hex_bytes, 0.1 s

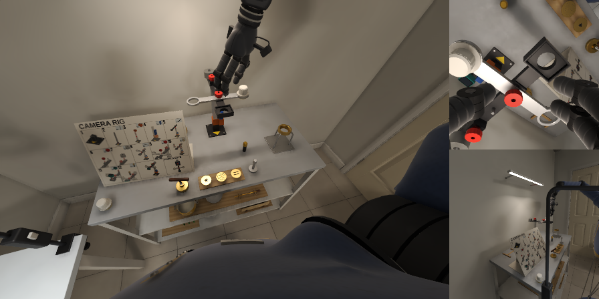R 18 270 512, -24 97 10, -57 -6 -82, 65, tips 0 -45 176, 15 43 178, -15 43 178. Base. Camera 660, 0 78 62, 100 0 0

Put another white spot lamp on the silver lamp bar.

7A59068817E27FE77F91D800800800800800800800800800800800800
